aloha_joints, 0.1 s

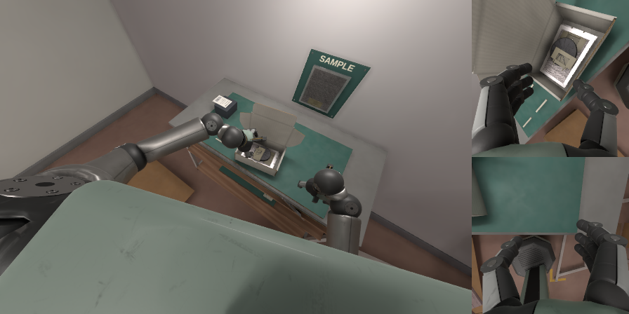R joints -11 4 -1 126 -42 -104 144, 413 -243 173, 25 -22 -94, -23 -96 16, 88, tips 0 -57 146, 23 50 147, 0 49 147, -23 50 147. L joints 35 34 -53 110 -55 -56 126, 557 69 207, 54 -23 -81, -84 -22 -50, 67, tips 0 48 145, 23 -37 147, 0 -37 147, -23 -37 147. Torso joints 916. Base. Head 16 60. Camera 119 19 826, 48 14 -86, 28 -96 0
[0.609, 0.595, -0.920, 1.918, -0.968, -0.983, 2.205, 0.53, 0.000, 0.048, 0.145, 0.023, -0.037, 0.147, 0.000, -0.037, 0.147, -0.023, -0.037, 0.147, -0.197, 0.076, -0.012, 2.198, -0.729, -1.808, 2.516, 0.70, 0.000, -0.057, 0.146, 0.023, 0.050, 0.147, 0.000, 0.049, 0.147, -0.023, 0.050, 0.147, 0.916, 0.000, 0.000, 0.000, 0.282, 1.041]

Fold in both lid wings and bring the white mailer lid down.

[0.680, 0.626, -0.899, 1.865, -1.017, -0.927, 2.110, 0.39, 0.000, 0.039, 0.145, 0.023, -0.029, 0.147, 0.000, -0.028, 0.147, -0.023, -0.028, 0.147, -0.139, 0.104, -0.054, 2.176, -0.770, -1.805, 2.444, 0.56, 0.000, -0.049, 0.145, 0.023, 0.038, 0.147, 0.000, 0.037, 0.147, -0.023, 0.039, 0.147, 0.916, 0.000, 0.000, 0.000, 0.281, 1.040]
